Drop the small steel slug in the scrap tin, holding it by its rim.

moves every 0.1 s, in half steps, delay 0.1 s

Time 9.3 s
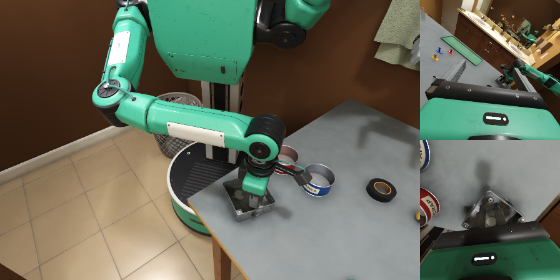C543 R522638338500600500460500408021e438587378 L609564355442519421420466550110e582483385

R498454504
R498450504
R500452504
R501462503
R499476502
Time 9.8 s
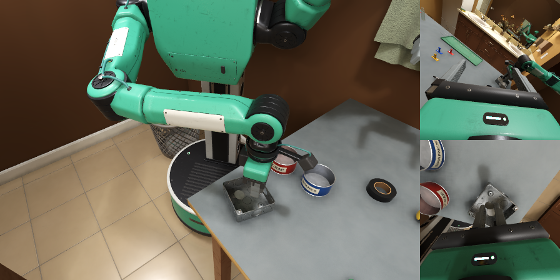C543 R522627338500600500460500408021e438581377 L609564355442519421420466550110e582483385

R499488502
hold
hold
hold
R504496511497500497500
R511494520494500493500e492516503
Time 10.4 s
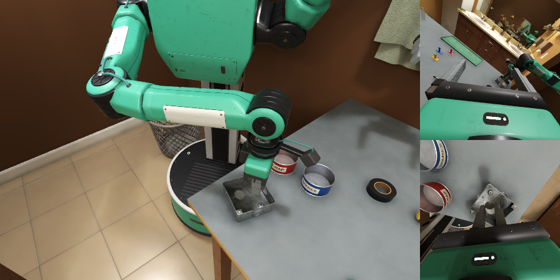C543 R522625338500600500460500408021e438579377 L609564355442519421420466550110e582483385

R521492536488500488500
R532490550482500483500
R542488563479500479500
R547490570477500474500
R550496573475498473500
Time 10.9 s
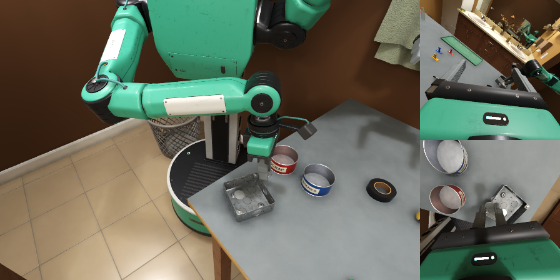C543 R530623348513598486460493409021e433584378 L609564355442519421420466550110e582483385

R549500571475498473500
R547508566477500474500e501542512
R543514555478500477500
R533522537482498481500
R521528521488498488500
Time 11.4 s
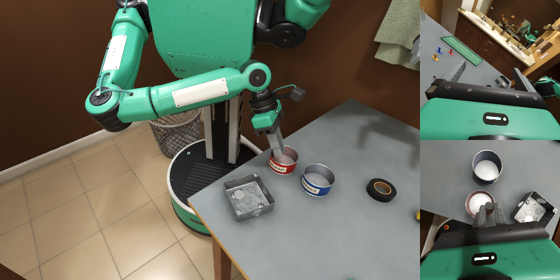C543 R543624366536586465457482412021e431593380 L609564355442519421420466550110e582483385

R512528508493500492500
R507526499
R503518497499500497500
R501510498
hold
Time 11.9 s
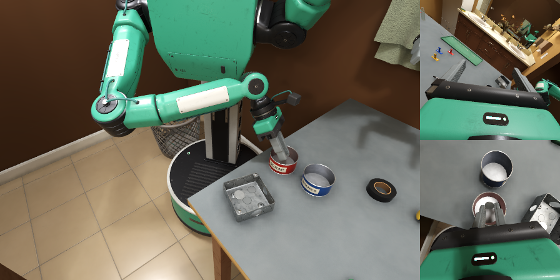C543 R547631368543581460456480413021e431599382 L609564355442519421420466550110e582483385

hold
hold
R498498504499500502510
R498498504499500502506
hold
R499498502
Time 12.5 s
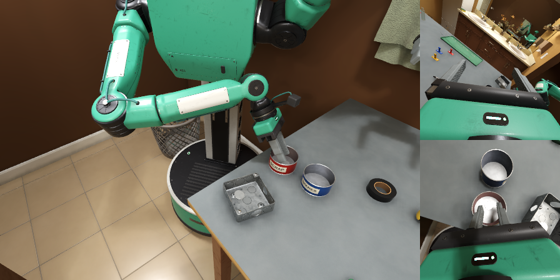C543 R547632368542581459456479413027e431599382 L609564355442519421420466550110e582483385

R498494504
R498484505
R493468510
R487448514
R484432517500500500540
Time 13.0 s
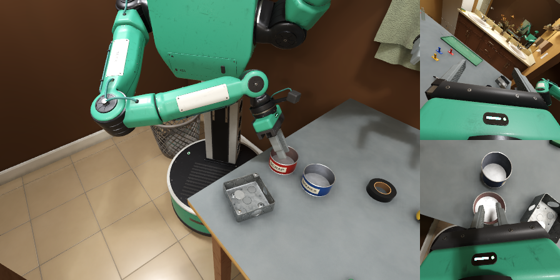C543 R546628368542581459456479413027e431598382 L609564355442519421420466550110e582483385

R483424518500500500540
R485432519500500500540
R487450514500500500520
R492472507
hold
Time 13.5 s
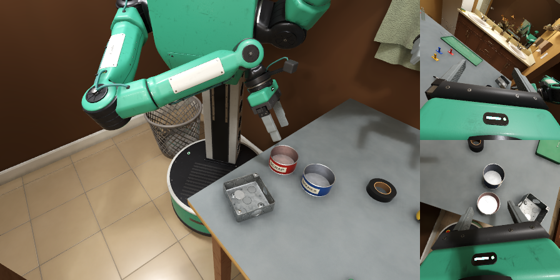C543 R542611372542581459456479413080e430590379 L609564355442519421420466550110e582483385

hold
R501498503
hold
hold
hold
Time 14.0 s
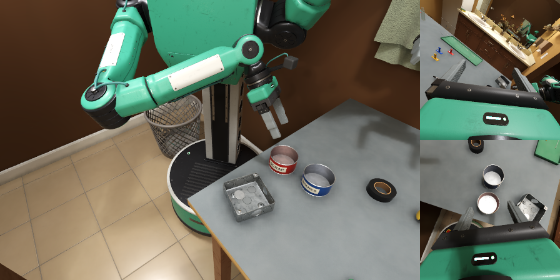C543 R542610373542581460456479413080e430589379 L609564355442519421420466550110e582483385

hold
hold
hold
hold
hold
